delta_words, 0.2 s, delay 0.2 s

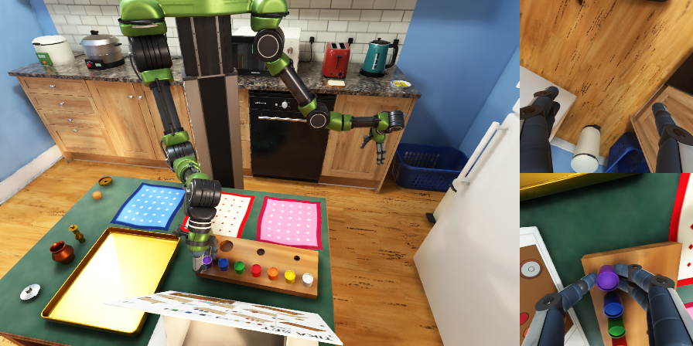R -162 690 427, 2 100 3, 26 -3 97, 21, tips 0 -20 145, 12 19 146, -12 19 146. L 581 762 1096, 0 100 0, -32 0 95, 126, tips 0 75 145, 12 -74 147, -12 -74 147. Base. Camera 1534, 0 63 78, 100 0 0

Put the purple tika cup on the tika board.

R up 1 tipaway 0 open 10t500494500i500505500m500505500 L right 0 B500500500
